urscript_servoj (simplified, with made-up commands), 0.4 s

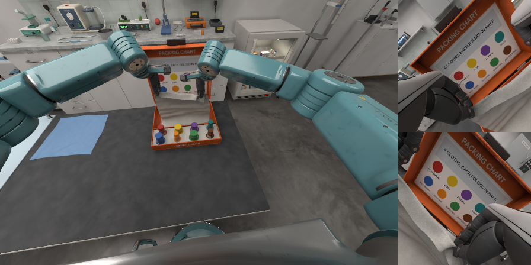R joints 91 21 -81 80 47 -75 62, 648 -85 167, 4 0 -100, 100 0 4, 0, tips 14 33 124, 21 45 124, 3 45 125. L joints 95 23 -81 83 51 -76 61, 643 97 196, 5 0 -100, -100 0 -5, 0, tips 16 -44 124, 22 -58 125, 4 -51 124. Torso joints 274. Base. Head -8 52. Camera 156 -10 522, 61 -9 -79, -14 -99 0
right: servoj([1.5853, 0.3634, -1.4069, 1.3988, 0.8250, -1.3036, 1.0741])
right: rq_move(255)
right: set_thumb([0.014, 0.033, 0.124])
right: set_index([0.021, 0.045, 0.124])
right: set_middle([0.003, 0.045, 0.125])
left: servoj([1.6495, 0.4063, -1.4109, 1.4457, 0.8876, -1.3348, 1.0631])
left: rq_move(255)
left: set_thumb([0.016, -0.044, 0.124])
left: set_index([0.022, -0.058, 0.125])
left: set_middle([0.004, -0.051, 0.124])
set_torso([0.274])
set_base([0.000, 0.000, 0.0000])
set_head([-0.1386, 0.9072])

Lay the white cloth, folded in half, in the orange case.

right: servoj([1.5474, 0.3281, -1.4228, 1.2956, 0.7594, -1.2045, 1.0586])
right: set_thumb([0.018, 0.065, 0.111])
right: set_index([0.018, 0.028, 0.114])
right: set_middle([0.005, 0.036, 0.119])
left: servoj([1.6194, 0.3765, -1.4461, 1.3565, 0.8270, -1.2295, 1.0608])
left: set_thumb([0.019, -0.074, 0.108])
left: set_index([0.020, -0.040, 0.117])
left: set_middle([0.005, -0.042, 0.119])
